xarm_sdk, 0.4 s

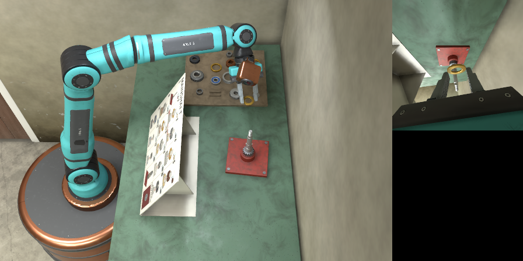R 757 68 171, 14 -61 -78, 98 22 0, 40. Base. Camera 653 -892 1399, -5 55 -83, 100 4 -4
arm.set_servo_cartesian([756.8, 68.5, 171.2, 179.6, 38.5, 102.3])
arm.set_gripper_position(311)
base.move(0.0, 0.0, 0.0)

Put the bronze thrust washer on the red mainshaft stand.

arm.set_servo_cartesian([749.2, 26.6, 192.4, 180.0, 38.8, 83.0])
arm.set_gripper_position(234)
base.move(-0.1, 0.0, 0.0)
